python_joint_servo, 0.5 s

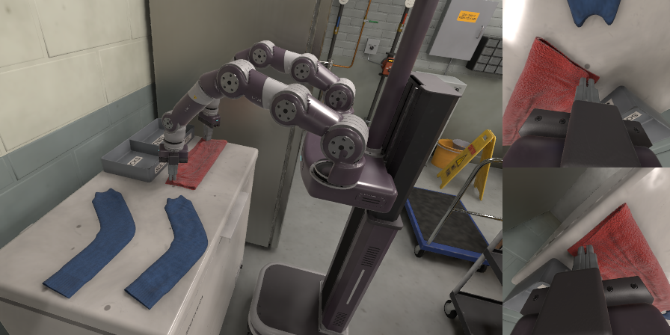R joints 7 64 6 69 2 37 110, 586 -253 875, 8 1 -100, -87 48 -7, 4. L joints -11 71 -5 72 -2 38 130, 591 90 877, 9 0 -100, 88 46 8, 3. Torso joints 766. Base. Camera 178 867 1484, 14 -83 -54, -97 -23 10
right.servo_j([0.127, 1.124, 0.097, 1.198, 0.027, 0.640, 1.928])
right.gripper.move(0.004)
left.servo_j([-0.193, 1.239, -0.096, 1.249, -0.034, 0.663, 2.267])
left.gripper.move(0.003)
torso.move(0.766)
base.move(0.000, 0.000, 0.000)

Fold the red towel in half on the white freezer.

right.servo_j([0.128, 1.169, 0.072, 1.134, 0.025, 0.684, 1.931])
left.servo_j([-0.184, 1.277, -0.113, 1.184, -0.029, 0.705, 2.257])
left.gripper.move(0.018)
